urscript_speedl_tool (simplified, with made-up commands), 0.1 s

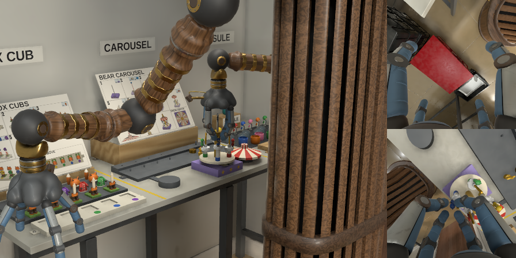R 95 529 1932, 2 100 -1, 67 0 74, 26, tips 0 -23 179, 22 0 179, -1 23 178, -22 0 179. L -372 587 1178, 0 100 0, 76 0 65, 195, tips 0 110 179, 110 0 179, 0 -110 179, -110 0 179. Base. Camera 1487, 0 25 97, 100 0 0

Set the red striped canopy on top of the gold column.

right: speedl(in_tool([-0.018, 0.001, -0.085, 0.00, 0.00, -0.77]), a=5)
right: rq_move(221)
right: set_thumb([0.000, 0.000, 0.000])
right: set_index([0.000, 0.000, 0.000])
right: set_middle([0.000, 0.000, 0.000])
right: set_ring([0.000, 0.000, 0.000])
left: speedl(in_tool([0.000, 0.000, 0.000, 0.00, 0.00, 0.00]), a=5)
left: rq_move(0)
left: set_thumb([0.000, 0.000, 0.000])
left: set_index([0.000, 0.000, 0.000])
left: set_middle([0.000, 0.000, 0.000])
left: set_ring([0.000, 0.000, 0.000])
set_base([0.000, 0.000, 0.00])
